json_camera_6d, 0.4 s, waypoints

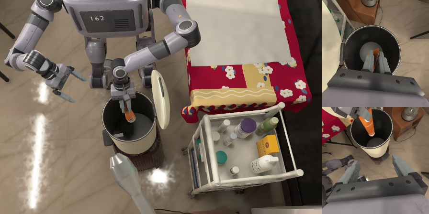R -349 -73 1170, 53 47 71, -36 88 -31, 94. L -147 7 1201, 5 74 67, -99 11 -5, 15. Camera 2014, 1 -33 -94
{"right": {"position": [-0.349, -0.073, 1.170], "rotation": [0.765, 0.088, -0.638, -0.359, 0.881, -0.309], "gripper": 0.094}, "left": {"position": [-0.147, 0.007, 1.201], "rotation": [0.114, 0.663, -0.739, -0.992, 0.110, -0.054], "gripper": 0.015}}

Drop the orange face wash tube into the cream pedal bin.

{"right": {"position": [-0.349, -0.073, 1.170], "rotation": [0.765, 0.088, -0.638, -0.358, 0.881, -0.309], "gripper": 0.094}, "left": {"position": [-0.147, 0.008, 1.201], "rotation": [0.114, 0.663, -0.740, -0.992, 0.111, -0.054], "gripper": 0.046}}
